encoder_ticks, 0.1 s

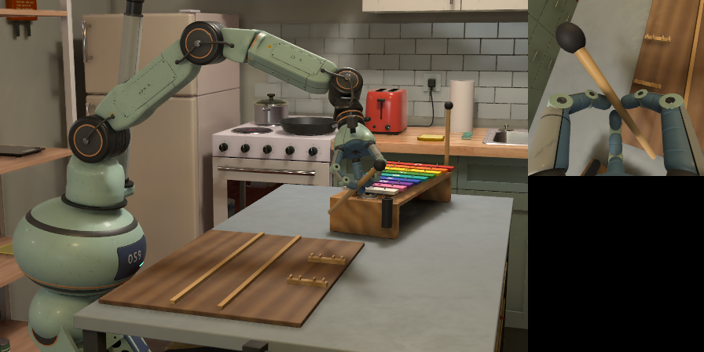R joints -1 37 68 -42 56 -141, 666 -125 153, 27 -55 -79, -89 17 -42, 15, tips 0 -16 132, 14 8 133, -13 7 132. Torso joints 265. Base. Camera 989 -1700 483, -32 93 -19, 95 32 -1
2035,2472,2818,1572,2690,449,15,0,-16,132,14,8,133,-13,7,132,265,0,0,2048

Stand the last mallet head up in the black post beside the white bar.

1987,2437,2893,1435,2655,553,1,0,-15,131,10,6,130,-11,7,131,265,0,0,2048
